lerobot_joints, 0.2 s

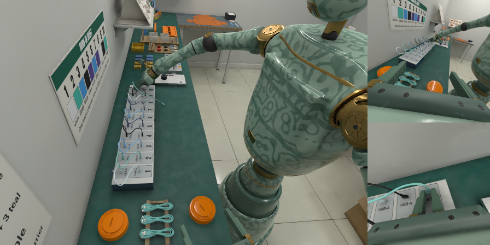R joints 64 57 -93 52 114 -12 -14, 608 -546 68, 74 -3 -67, -6 -100 -2, 14. L joints 3 52 4 94 157 -92 123, 406 314 227, 22 -95 -20, -97 -23 -1, 110. Torso joints 382. Base. Camera 533 495 717, -17 -73 -66, -99 15 9
{"right_j1.pos": 64.2, "right_j2.pos": 57.0, "right_j3.pos": -93.0, "right_j4.pos": 52.0, "right_j5.pos": 114.3, "right_j6.pos": -11.5, "right_j7.pos": -14.4, "right_grip.pos": 13, "left_j1.pos": 2.7, "left_j2.pos": 52.2, "left_j3.pos": 4.2, "left_j4.pos": 93.8, "left_j5.pos": 156.9, "left_j6.pos": -92.4, "left_j7.pos": 123.2, "left_grip.pos": 100, "t1.pos": 381.8, "forward.pos": 0.0, "left.pos": 0.0, "turn_left.pos": 0.0}

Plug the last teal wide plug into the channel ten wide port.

{"right_j1.pos": 61.4, "right_j2.pos": 54.6, "right_j3.pos": -88.9, "right_j4.pos": 47.9, "right_j5.pos": 117.1, "right_j6.pos": -14.1, "right_j7.pos": -18.7, "right_grip.pos": 0, "left_j1.pos": 3.3, "left_j2.pos": 52.1, "left_j3.pos": 3.7, "left_j4.pos": 93.8, "left_j5.pos": 156.6, "left_j6.pos": -92.1, "left_j7.pos": 123.5, "left_grip.pos": 100, "t1.pos": 381.2, "forward.pos": 0.1, "left.pos": -0.1, "turn_left.pos": 0.0}
